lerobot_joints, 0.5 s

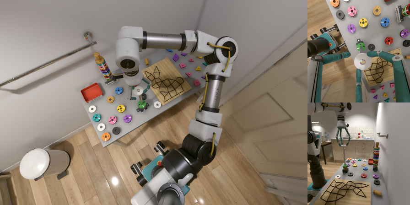R joints 137 51 -104 107 -63 99 -65, 455 -180 1048, 0 0 -100, 50 -86 0, 54, tips 0 -33 199, 29 16 199, -29 17 200. Torso joints 226. Camera 161 -44 1722, 27 -23 -93, -64 -77 0
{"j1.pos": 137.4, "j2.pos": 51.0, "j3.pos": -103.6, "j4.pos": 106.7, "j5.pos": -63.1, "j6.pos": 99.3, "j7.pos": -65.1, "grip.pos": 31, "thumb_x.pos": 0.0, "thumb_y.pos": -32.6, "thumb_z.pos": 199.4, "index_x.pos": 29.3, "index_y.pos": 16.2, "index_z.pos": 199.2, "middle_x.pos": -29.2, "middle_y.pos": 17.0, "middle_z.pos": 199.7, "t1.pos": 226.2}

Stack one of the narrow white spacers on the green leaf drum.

{"j1.pos": 135.5, "j2.pos": 52.1, "j3.pos": -104.0, "j4.pos": 108.1, "j5.pos": -64.9, "j6.pos": 97.8, "j7.pos": -65.2, "grip.pos": 22, "thumb_x.pos": 0.0, "thumb_y.pos": -32.9, "thumb_z.pos": 199.5, "index_x.pos": 21.2, "index_y.pos": 16.2, "index_z.pos": 198.2, "middle_x.pos": -19.9, "middle_y.pos": 15.1, "middle_z.pos": 198.3, "t1.pos": 226.2}
